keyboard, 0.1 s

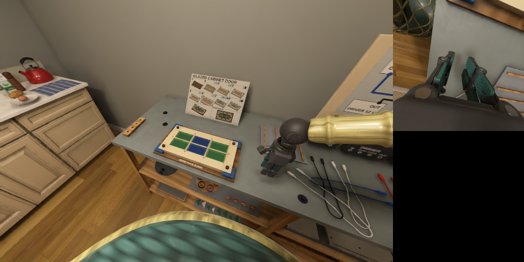R 316 518 310, -1 100 1, 38 0 93, 28. Base. Camera 618, 0 68 73, 100 0 0

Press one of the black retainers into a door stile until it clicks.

> d24 s14
